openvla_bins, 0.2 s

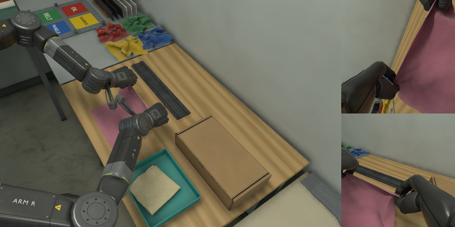R -71 8 1001, -18 19 97, 79 -56 26, 0, tips 16 47 121, 21 57 125, 4 55 124, -13 52 122, -28 54 110. L -178 -119 1109, -8 13 99, -89 44 -13, 0, tips 9 -49 120, 18 -53 125, 4 -57 126, -13 -48 122, -27 -51 109. Base. Camera 841, 0 -65 -76

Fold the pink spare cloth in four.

124 127 124 126 129 127 0 128 128 128 128 128 128 128 128 128 128 128 128 128 128 128 124 128 124 131 131 125 0 128 128 128 128 128 128 128 128 128 128 128 128 128 128 128 128 128 128
